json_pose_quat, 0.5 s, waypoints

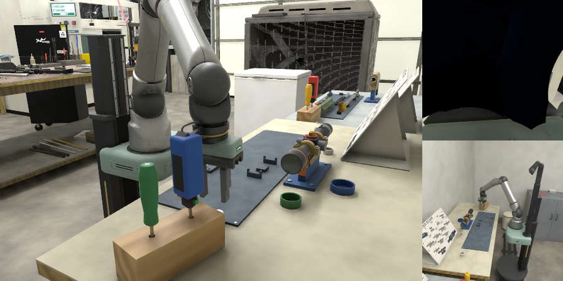R 474 -318 73, 0 7 -100, -100 -2 0, 39. Base. Camera 785 -859 378, -48 82 -30, 87 50 -2
{"arm": {"position": [0.474, -0.318, 0.073], "rotation": [0.023, -0.713, 0.700, 0.024], "gripper": 0.039}, "base": [0.000, 0.000, 0.000]}

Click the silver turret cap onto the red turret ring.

{"arm": {"position": [0.474, -0.304, 0.013], "rotation": [0.023, -0.680, 0.733, 0.020]}}
